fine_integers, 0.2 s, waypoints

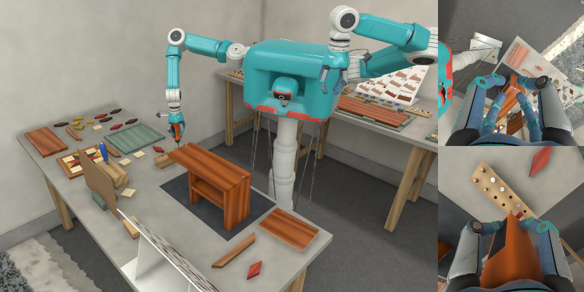R 255 -513 160, -1 1 -100, -96 29 1, 35, tips 0 -25 122, 27 0 122, 0 23 122, -22 0 122. L 383 242 587, 1 0 -100, 44 90 0, 29, tips 0 21 123, 22 0 123, 0 -21 123, -22 0 123. Base. Camera 1391 413 967, -73 -43 -52, -50 87 -2
25503,-51293,16009,18653,-25255,-165,3473,0,-2541,12167,2653,0,12214,0,2272,12222,-2168,0,12216,38271,24170,58730,7030,30505,-7,2944,0,2149,12287,2167,0,12320,0,-2135,12335,-2171,0,12332,0,0,0

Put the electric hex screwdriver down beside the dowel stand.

25432,-51254,14539,18605,-25182,-34,1984,-100,758,9961,-1843,0,8606,0,-2129,8313,2128,0,8418,38283,24186,58716,7031,30506,-9,2926,0,2120,12293,2188,0,12324,0,-2146,12332,-2192,0,12336,8,-1,-1
